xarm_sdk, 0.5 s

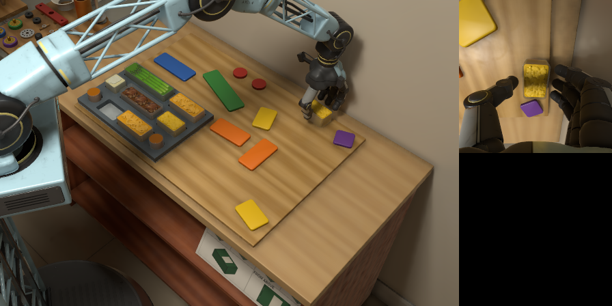R 906 233 64, 0 0 -100, 91 42 0, 67, tips 0 -47 176, 30 44 178, 0 44 178, -30 44 178. Base. Camera 280 -861 1243, 20 63 -75, 96 -28 2
arm.set_servo_cartesian([906.0, 233.1, 64.3, 180.0, -0.1, 115.0])
arm.set_gripper_position(377)
arm.move_thumb(0.0, -46.5, 176.0)
arm.move_index(30.3, 44.3, 178.0)
arm.move_middle(0.0, 44.3, 178.0)
arm.move_ring(-30.3, 44.3, 178.1)
base.move(0.0, 0.0, 0.0)

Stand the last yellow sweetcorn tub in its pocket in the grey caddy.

arm.set_servo_cartesian([905.9, 233.0, 59.2, 179.9, -0.1, 115.0])
arm.set_gripper_position(315)
arm.move_thumb(0.0, -39.6, 176.0)
arm.move_index(30.3, 37.3, 178.0)
arm.move_middle(0.0, 37.3, 178.0)
arm.move_ring(-30.3, 37.3, 178.1)
base.move(0.1, 0.0, 0.0)
